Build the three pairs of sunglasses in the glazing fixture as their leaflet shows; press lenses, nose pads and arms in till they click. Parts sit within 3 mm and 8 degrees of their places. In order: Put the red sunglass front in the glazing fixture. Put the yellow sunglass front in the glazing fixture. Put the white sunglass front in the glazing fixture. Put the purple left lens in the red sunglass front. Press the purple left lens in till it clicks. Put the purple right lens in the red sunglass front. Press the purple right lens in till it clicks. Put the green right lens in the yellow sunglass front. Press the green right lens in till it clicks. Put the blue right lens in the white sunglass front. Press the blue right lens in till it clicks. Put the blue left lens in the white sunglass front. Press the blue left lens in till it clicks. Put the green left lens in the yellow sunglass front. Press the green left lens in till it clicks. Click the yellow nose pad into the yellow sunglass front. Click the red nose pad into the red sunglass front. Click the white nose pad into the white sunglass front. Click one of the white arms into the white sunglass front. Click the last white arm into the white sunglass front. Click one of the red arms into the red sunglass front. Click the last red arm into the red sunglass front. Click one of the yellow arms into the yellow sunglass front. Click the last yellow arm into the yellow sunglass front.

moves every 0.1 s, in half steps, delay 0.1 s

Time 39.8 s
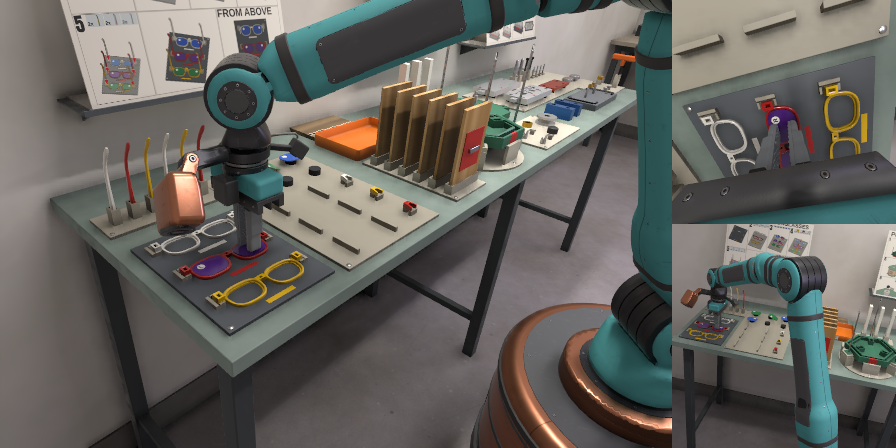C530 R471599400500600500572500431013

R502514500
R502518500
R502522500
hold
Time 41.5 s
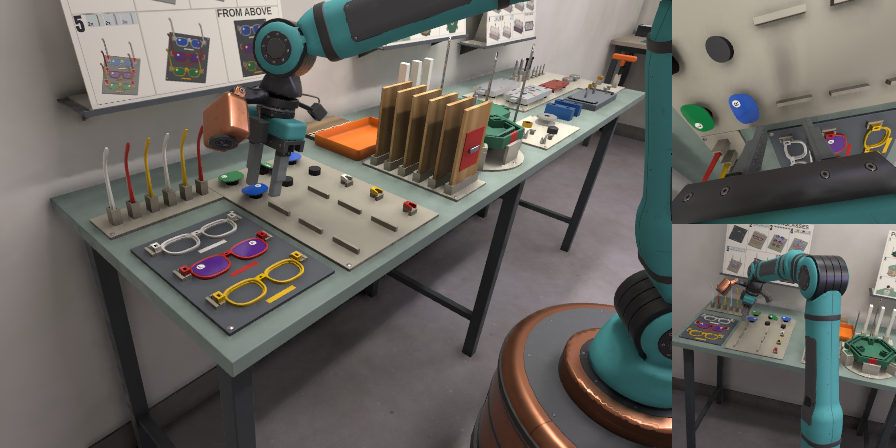C530 R472591435483597484575502433049

R506496643485496521500
R504496636487496521500
R504496612489496517500
R503498582493498514500
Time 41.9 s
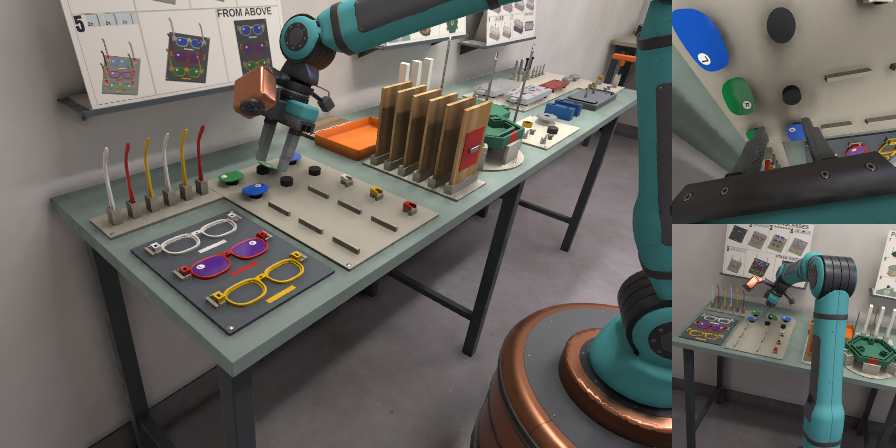C530 R473591461471592474576506435049

R501498544
R503498518
hold
R502498498500500500500
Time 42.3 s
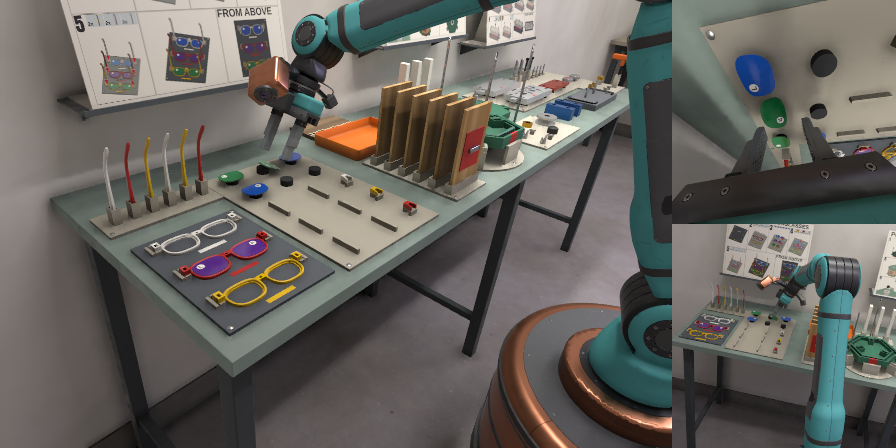C530 R473591472465589470576508436049

hold
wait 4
R502496496
hold
hold
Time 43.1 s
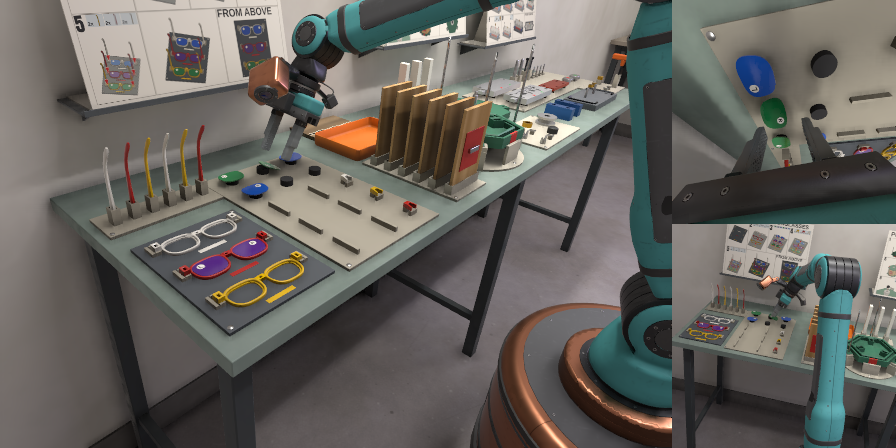C530 R473591472465589470576508436049

hold
R492518504502500498500
R483536509504498498500
R481546513
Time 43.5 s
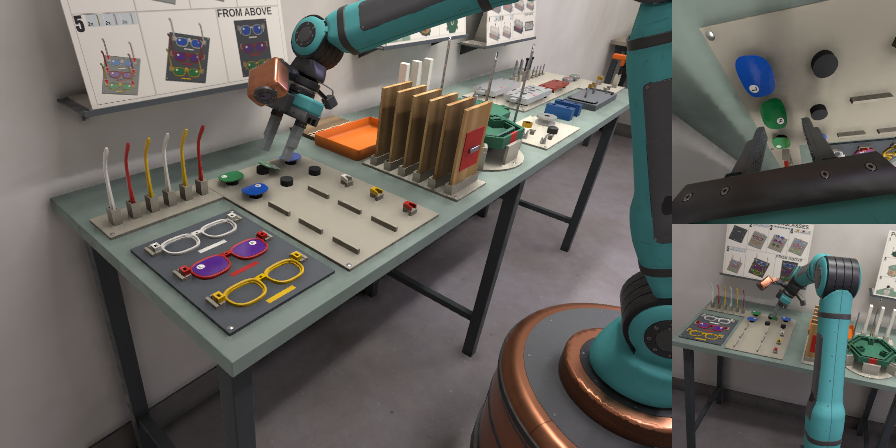C530 R472592472466589471576508436049

R485536511
hold
hold
R502498498
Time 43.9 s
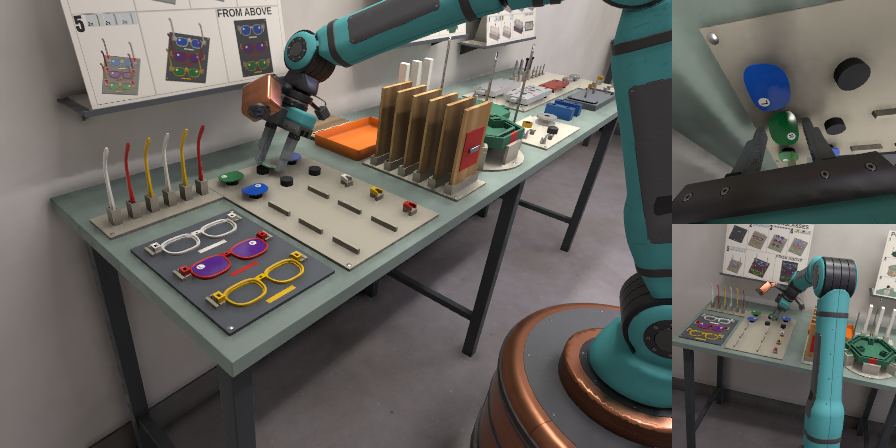C530 R470599474467590471577508436049

R502498498500500500483
hold
hold
hold
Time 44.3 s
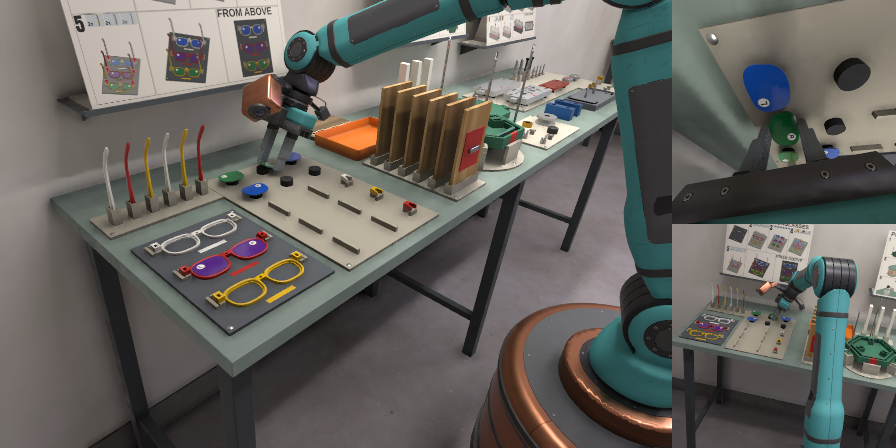C530 R470599474467590471577508436036

hold
R502496498500500500493
R502496498500500500504
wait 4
R511480489500506498500
R521462477496516494500
R537452452491544483500
R550456433484570471500
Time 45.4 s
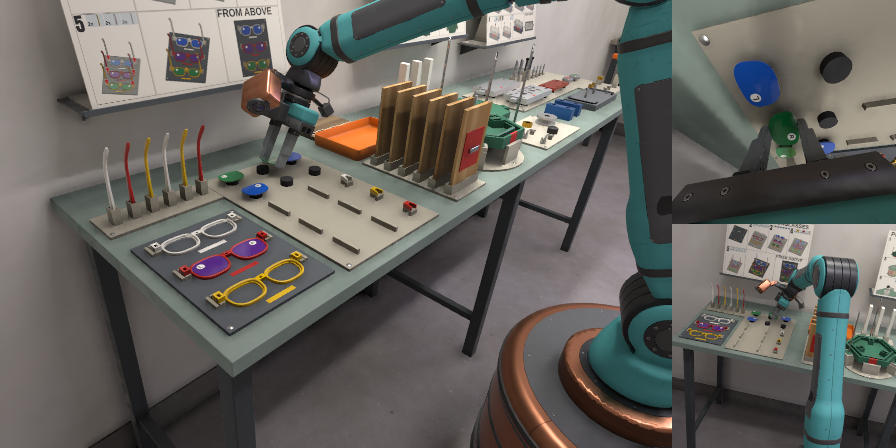C530 R472595472467590472573506432037

R555472415480590463500
R557486407478598463500
R550498401480600465500
R544500398484600467500
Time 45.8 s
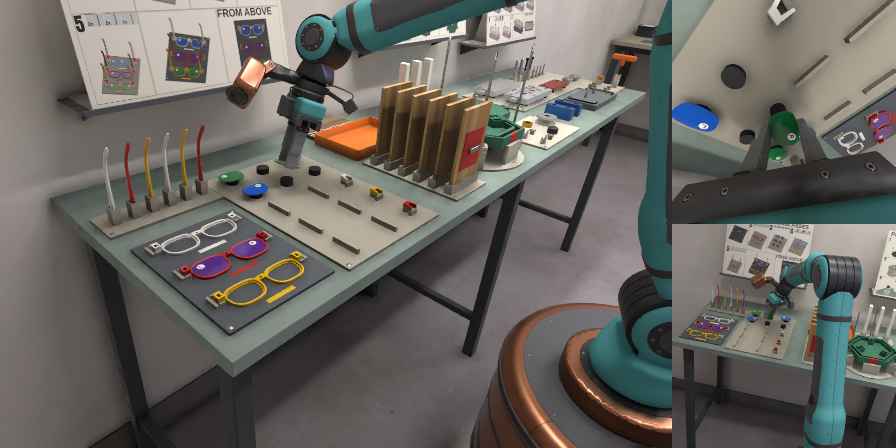C530 R482591455474594478518482403037

R538502398486598467500
R530500400488598469500
R524502401488596471500
R516498401489596475500
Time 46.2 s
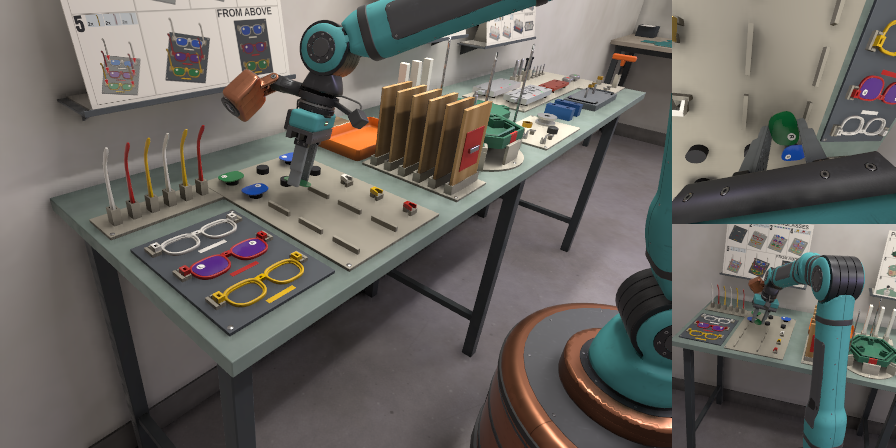C530 R487592440480596483463476410037

R512500401491596475500
R506500398493598476500
R502500400495598478500
R498500400497600480500
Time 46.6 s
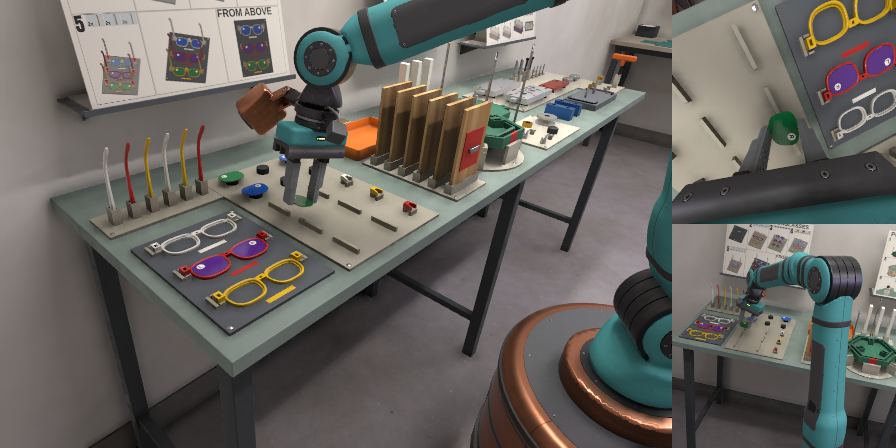C530 R489592422486598488416482449037

R496500398499600480500
R494500395499602480500
R492502395501602482500
R492502397501602484500
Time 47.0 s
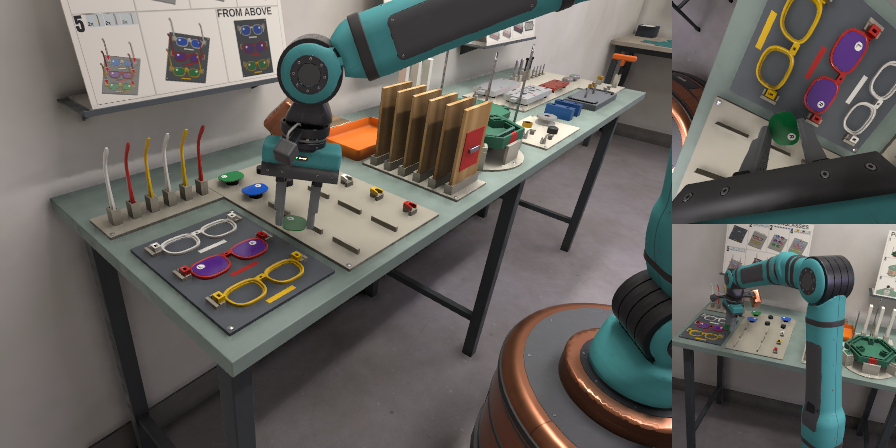C530 R488593404493600495401493509037

R493506407503596486500
R494514424503582488500
R497516450502558492500
R499510476502532496500
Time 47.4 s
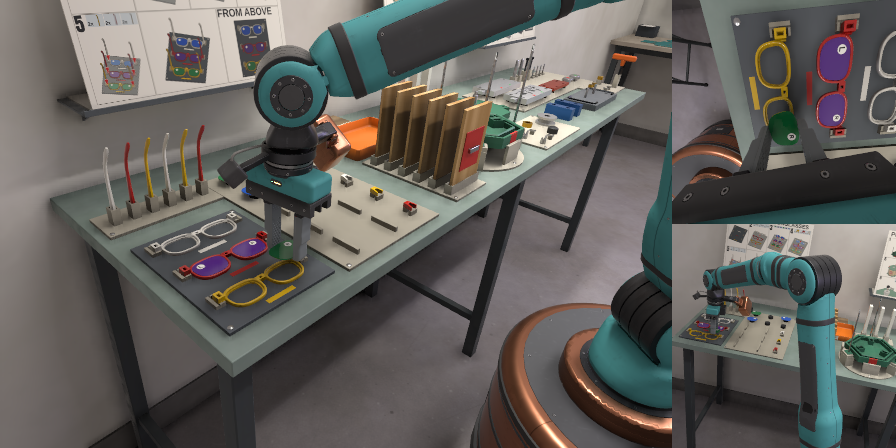C530 R486594388499600500421499561037

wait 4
R502498500
R502498502
hold
R502498504
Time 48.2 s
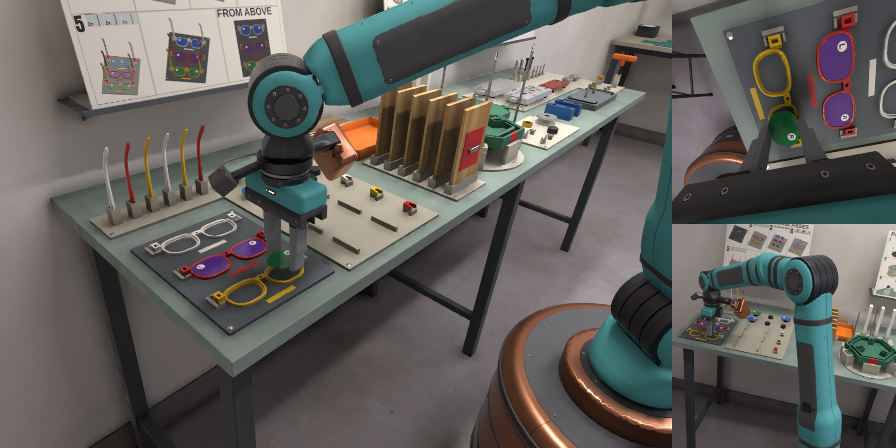C530 R486596386500600500427500568037

hold
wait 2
R500508500
R500518498498498500500
R500522498
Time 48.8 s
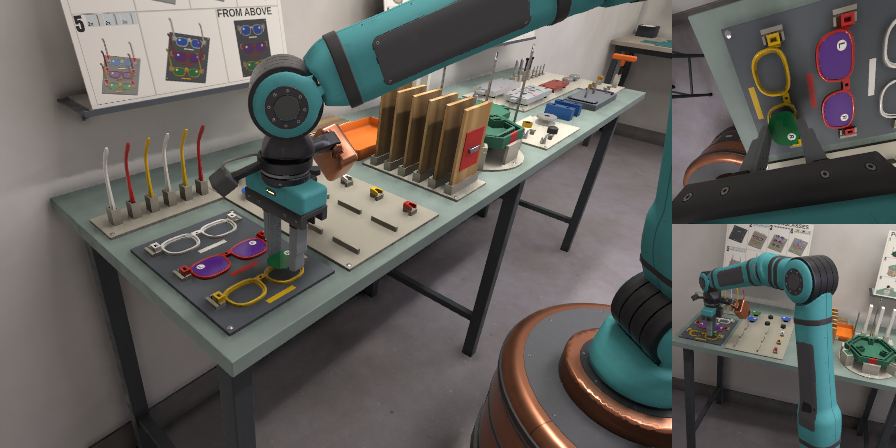C530 R486596386500600500427500568037

R502516500500498500510
R502508500500500500507
R502502500
hold
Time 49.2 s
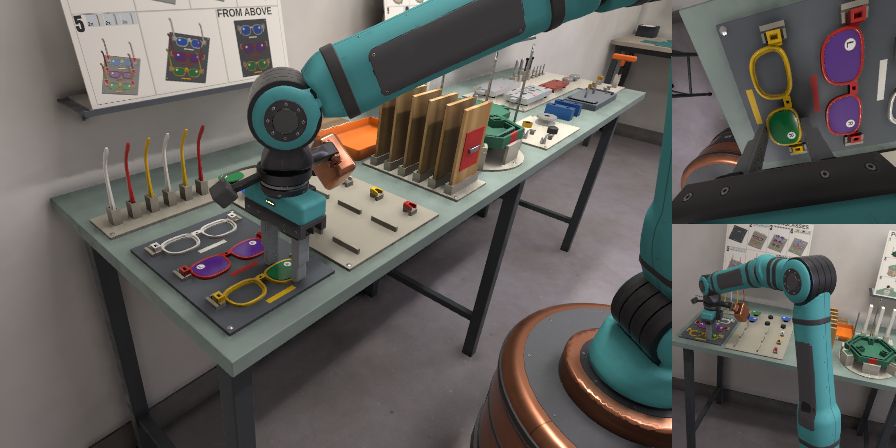C530 R486600386500600500426500567044

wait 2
R502494502
R502490502500500500469
hold
R502494500
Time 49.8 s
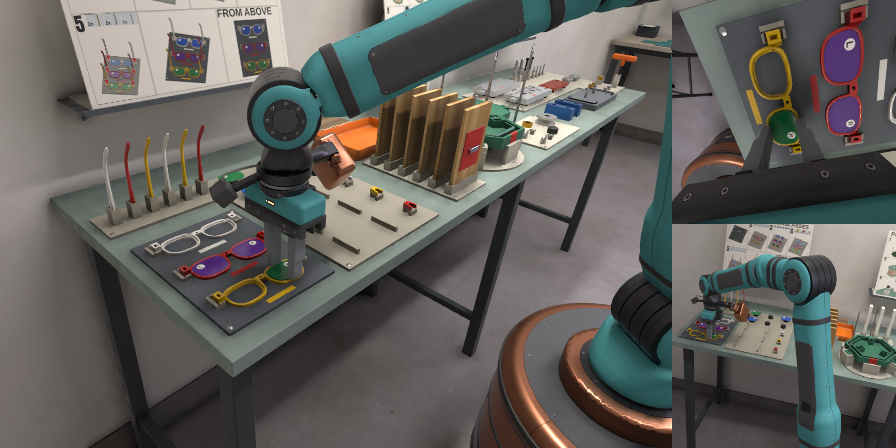C530 R486599386500600500426500567022

hold
hold
R502502500
R502508500
R502514500
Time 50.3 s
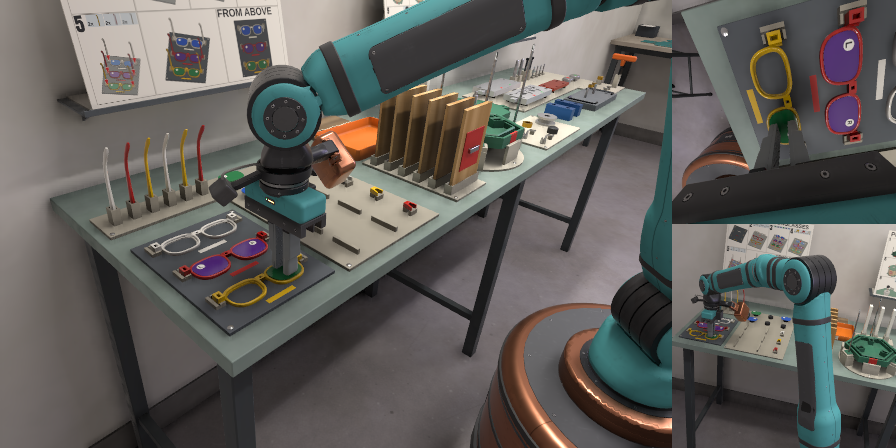C530 R486599386500600500426500567013

R502514502
R502518502
R502522502
hold
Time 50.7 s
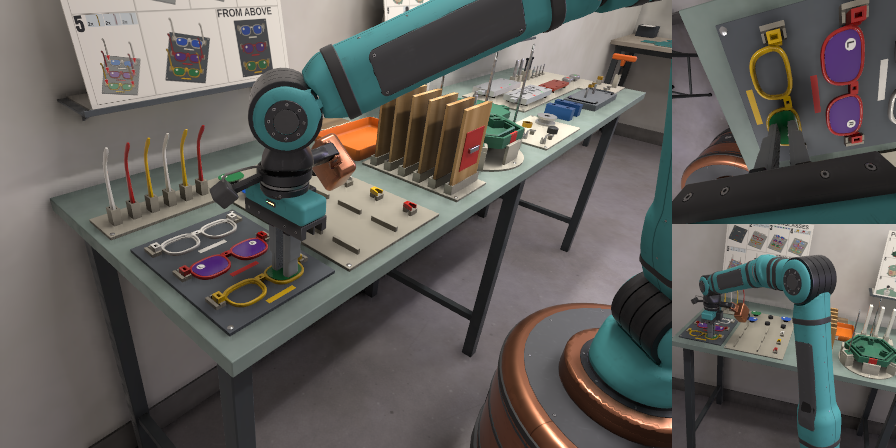C530 R486600386500600500426500567013

hold
R502500500
R502478504
R497462514500500502500
R492450532498500502536
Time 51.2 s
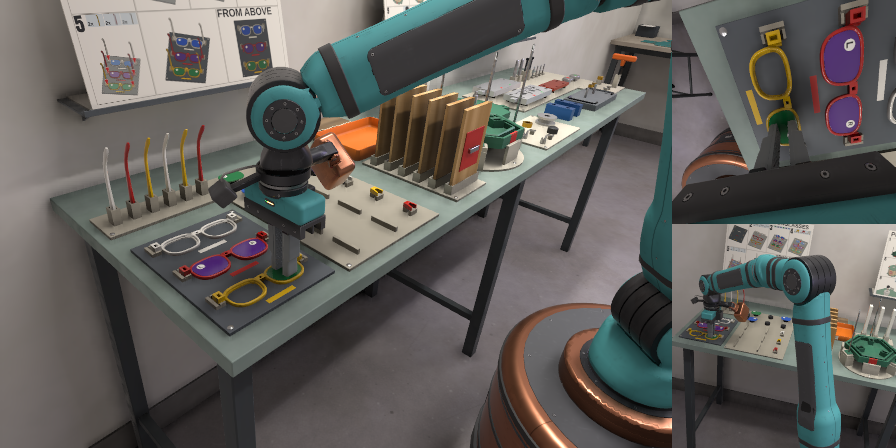C530 R485599386501600500426501567013

R480460569496500504500
R466474606496500506500
R458488634494500506500
R456494644494502508500
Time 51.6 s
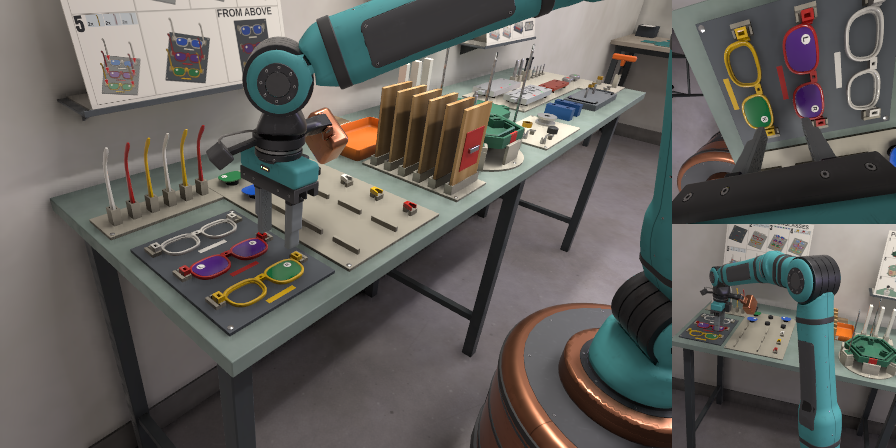C530 R481593399498600497426500567049

R454496646494502508500
R454496646494502508500
R454498642494500508500
R458498636496502508500
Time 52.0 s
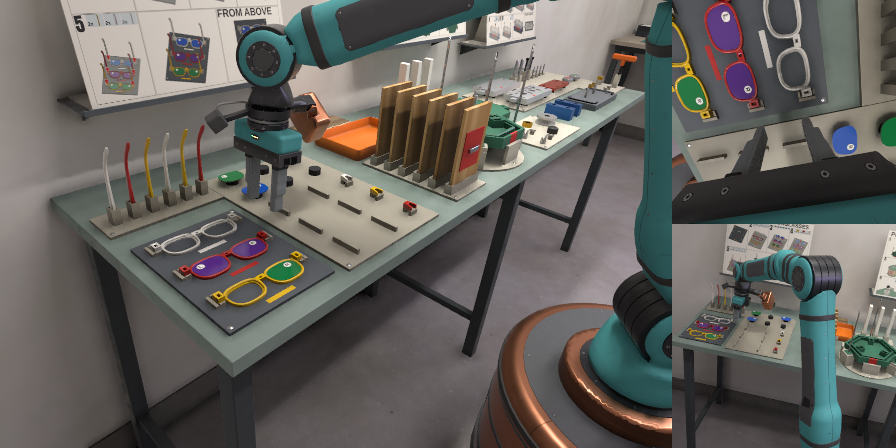C530 R473592425494600492427501568049

R465498614496502506500
R475496585498502504500
R485496547
hold
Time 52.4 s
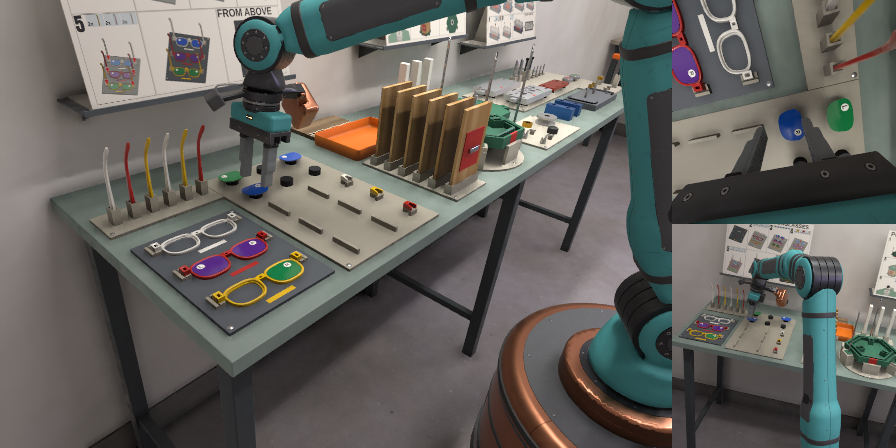C530 R467592444491599489427501568049

R500496504
hold
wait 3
R500496496
hold
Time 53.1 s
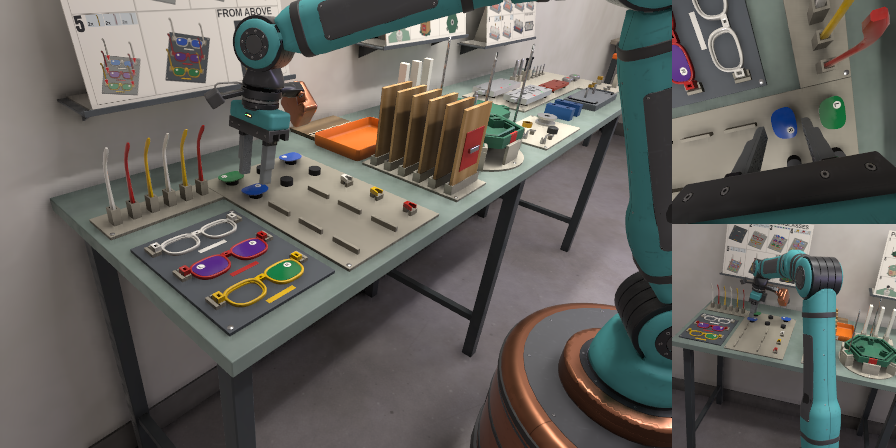C530 R466592446491599490427500569049

hold
hold
R502514498
R502528496
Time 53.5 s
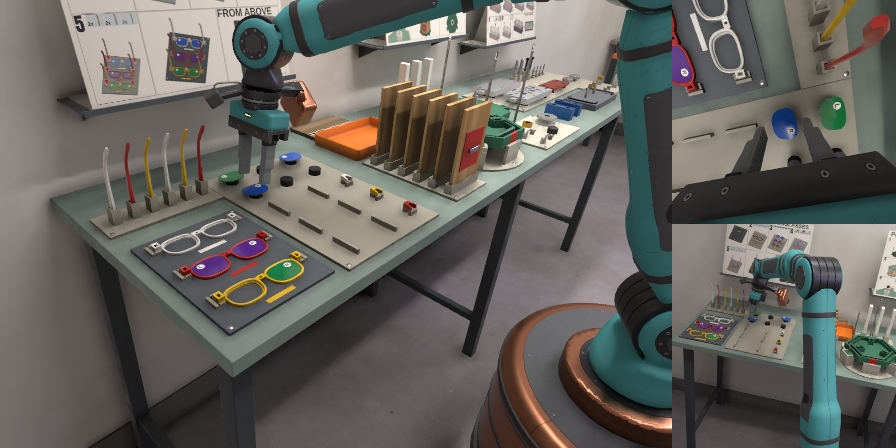C530 R466592445491599490427500568049

R500534496
R500524496
R502512498
hold
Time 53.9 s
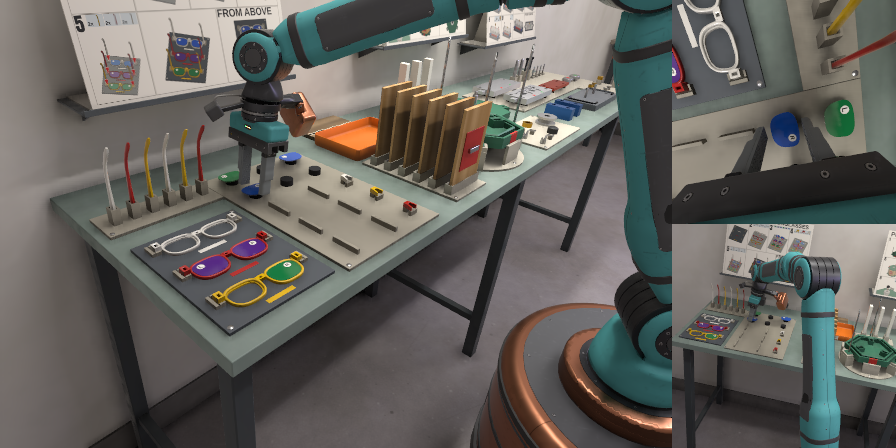C530 R466597445491599490427500568049

R502500500
R502498500500500500483
hold
hold
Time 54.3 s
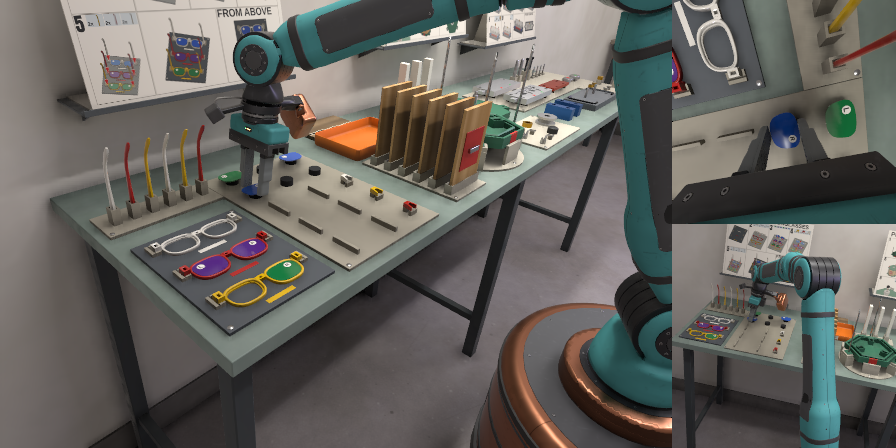C530 R466598445491599490427500568037

hold
hold
R500498498500500500493
R500498498500500500504
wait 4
R499476490
R494460474
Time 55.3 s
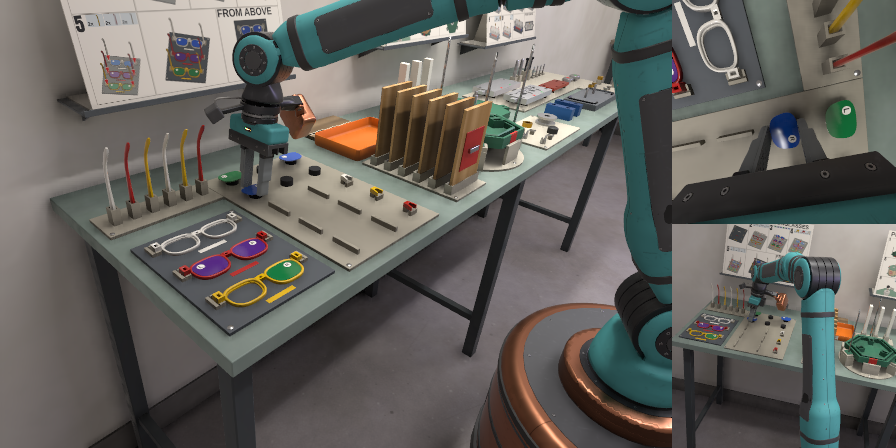C530 R466598445491599490427500568037

R482456433
R470472394
R460490365
R458502363
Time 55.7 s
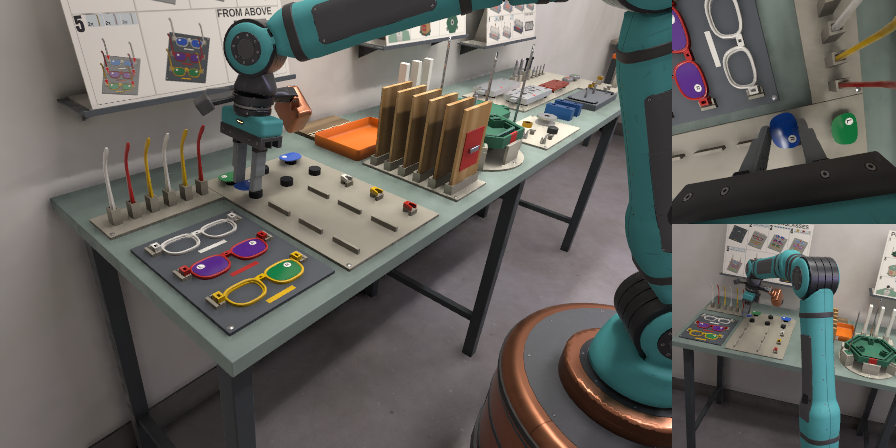C530 R463592435491599490427500569037

R466512388
R477518421
R490514457
hold
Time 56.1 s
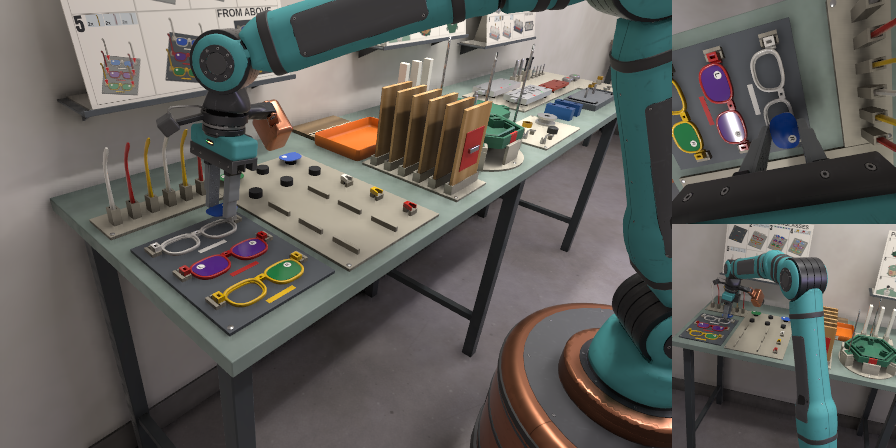C530 R456594415491599490427500568037

hold
hold
R500498500
hold
hold
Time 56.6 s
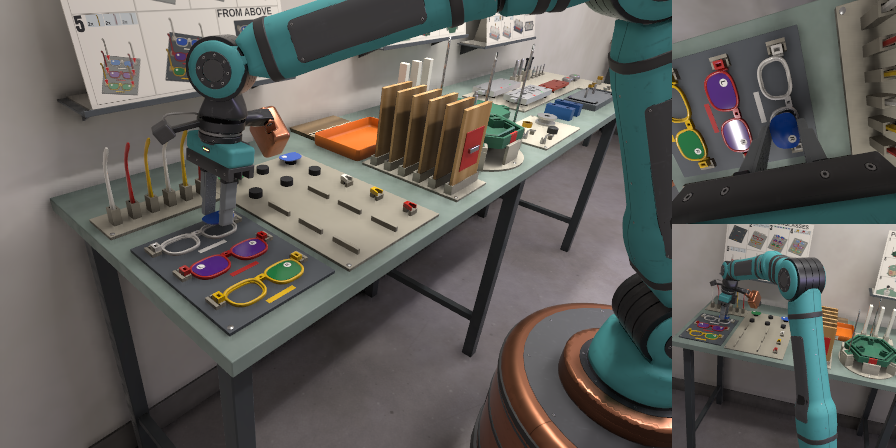C530 R456595413491599490427500568037

R502498502
hold
hold
hold
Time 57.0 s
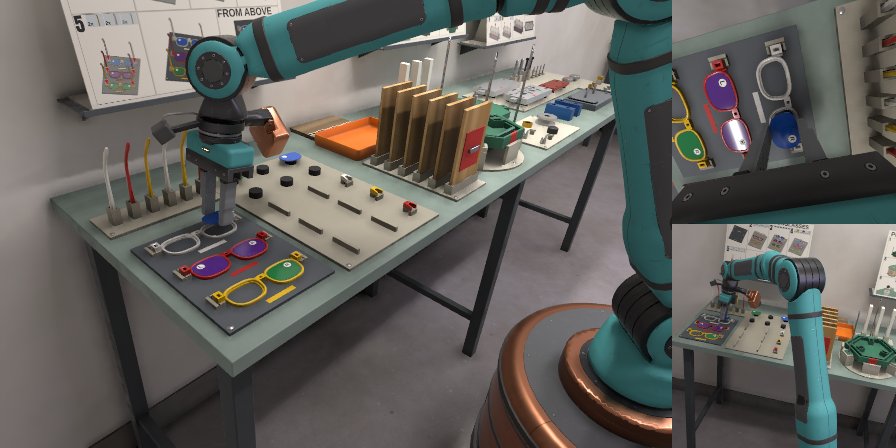C530 R456595413491599490427500568037

R500508500500498502500
R500518500
R502522500
R502516500500500500510
R502508500500500500507
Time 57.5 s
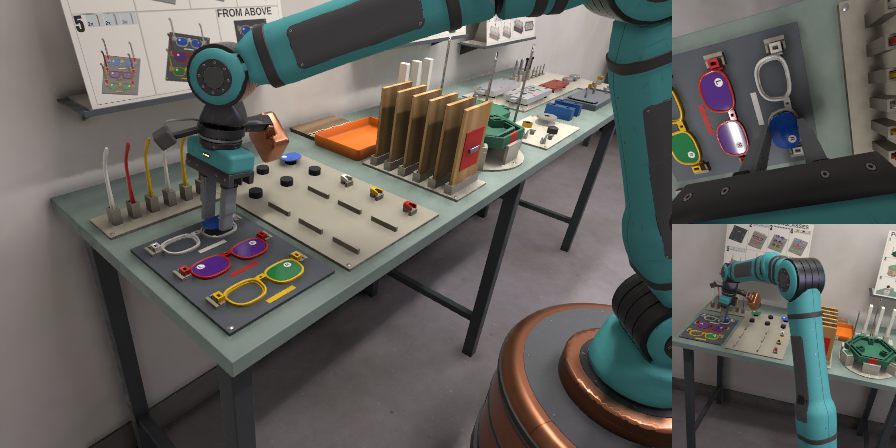C530 R456598413490599489427500568037

hold
hold
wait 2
R502494498
R502490500500500500469
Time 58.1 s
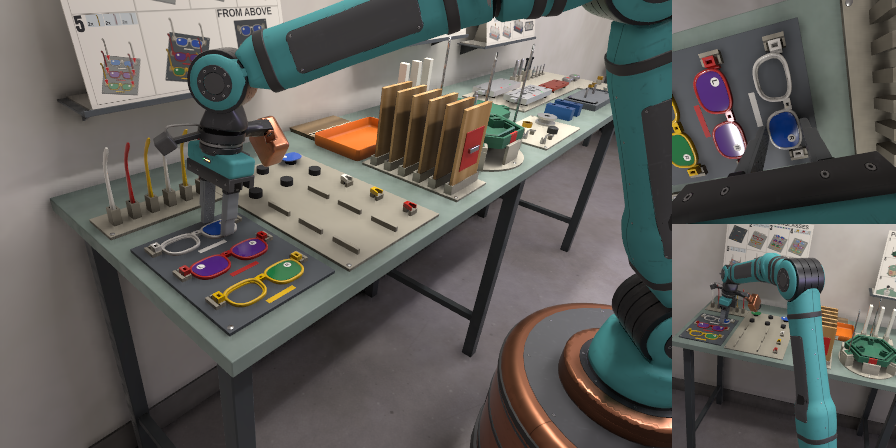C530 R456599413490599489427500568044

hold
hold
hold
hold
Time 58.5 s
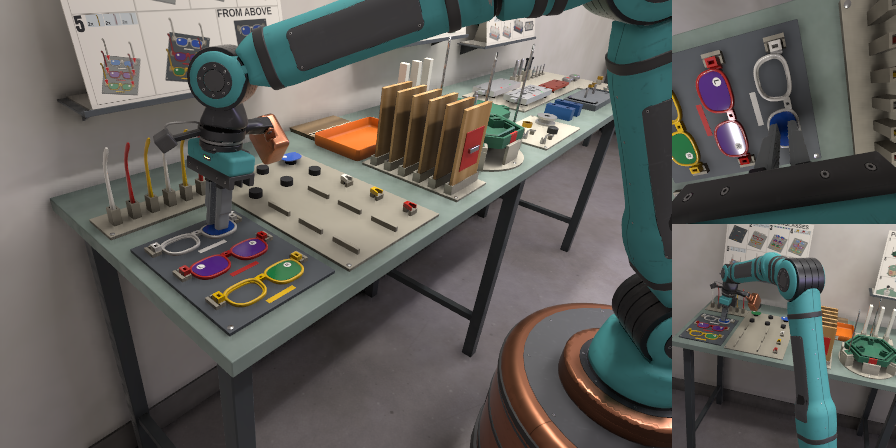C530 R456599413491599489427500568013

R502502498
R502508498
R502512498
R502514500
R502518500
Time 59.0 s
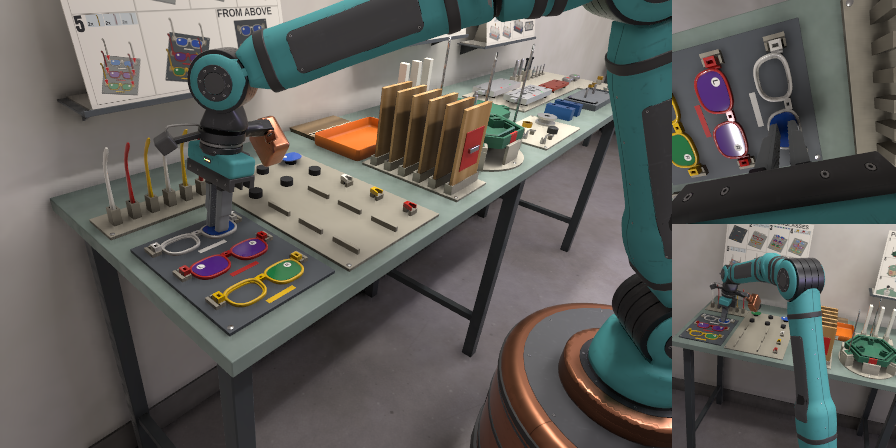C530 R456599413490599490427500568013

R500522500
hold
hold
R502500500
R502478500500498500500
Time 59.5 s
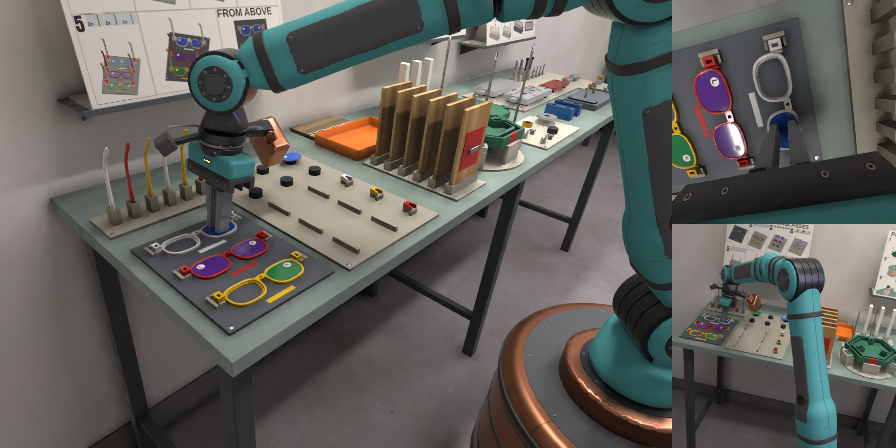C530 R456600413490599490426500568013

R512462505502488502500
R527450512504474504536
R557458525508442504500
R580474539510414507500
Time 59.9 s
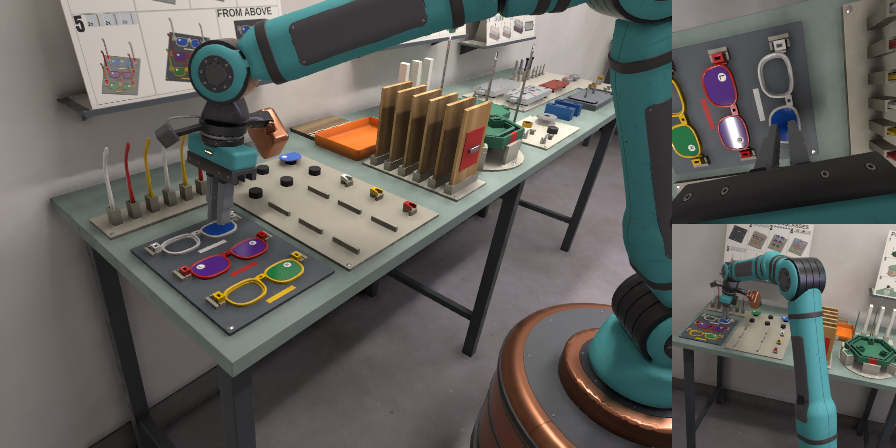C530 R457595413491599490422499563019

R597488552512394507500
R601494560512388507500
R596496568514386505500
R590498577514384505500
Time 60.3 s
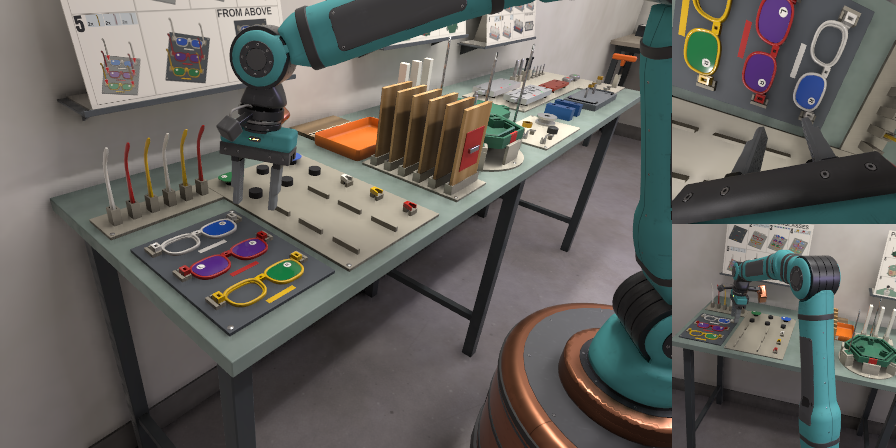C530 R473592421492599491401493509049

R577498587512384505500
R567498596510384505500
R548498605510386503500
R536498610510386503500
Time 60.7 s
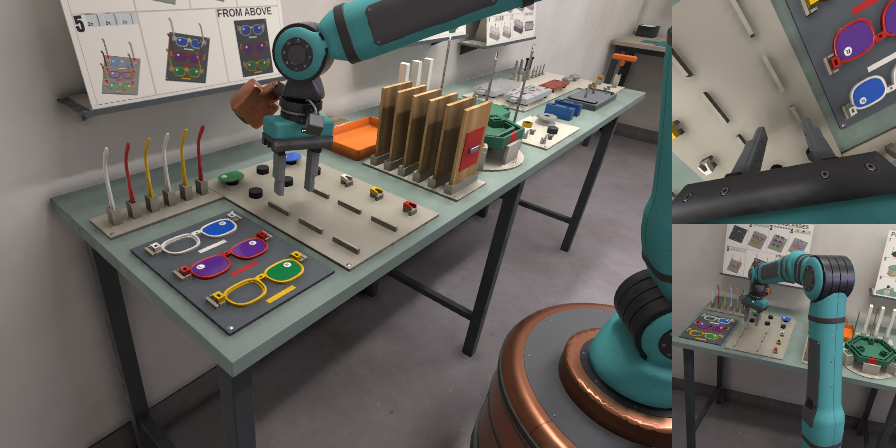C530 R487592436495600494420492441049

R518498613510386503500
R503498614508384500500
R487498615508384500500
R477498615508384500500
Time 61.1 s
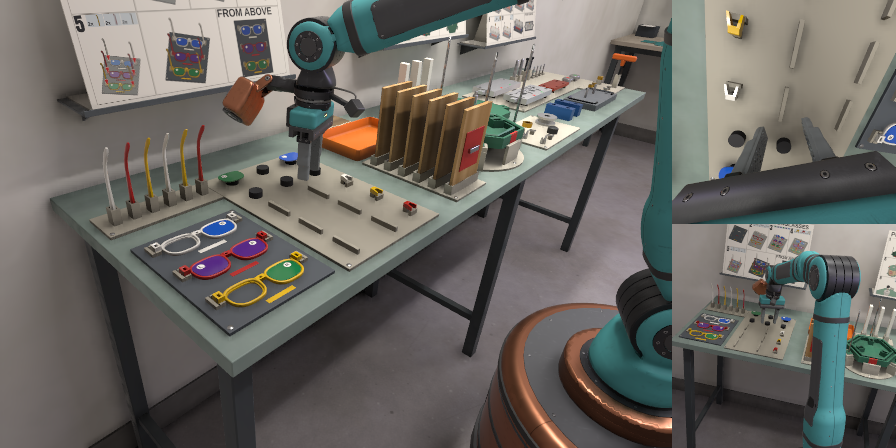C530 R491592456497600496478496402049

R470500610506386498500
R464498604506390498500
R465498586504406498500
R472496567504426498500
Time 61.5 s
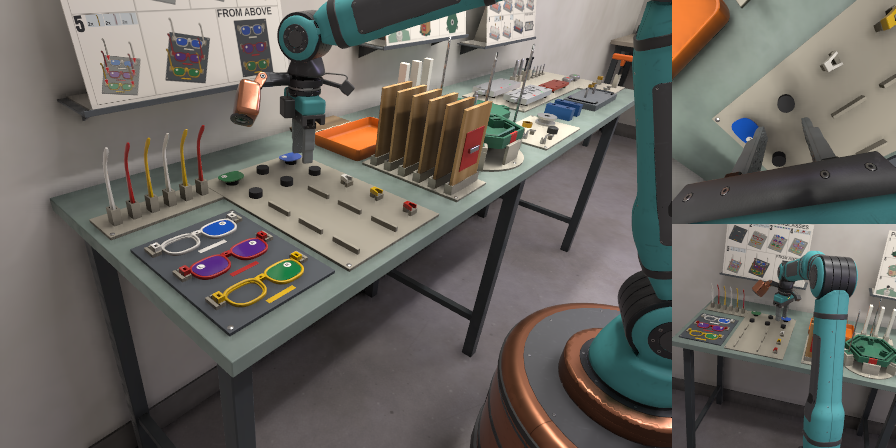C530 R486592476499600499547499412049

R484496537502456498500
hold
hold
R502496498
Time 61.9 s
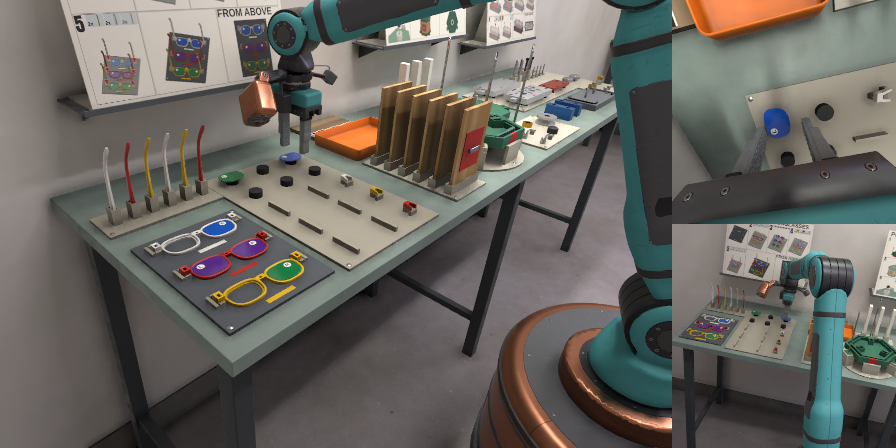C530 R482593486501600500574499433049

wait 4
R502496496
hold
hold
hold
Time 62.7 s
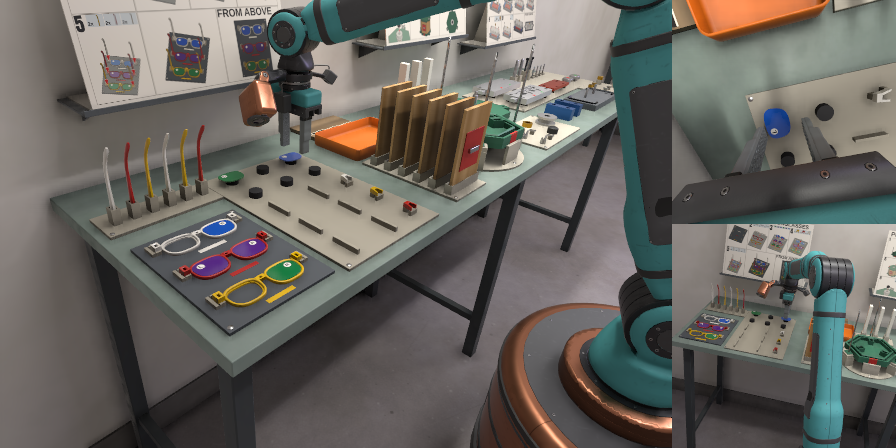C530 R482592485501600500574499433049

R496514502500502502500
R492528506
R490534507500504500500
R492526508502502500500
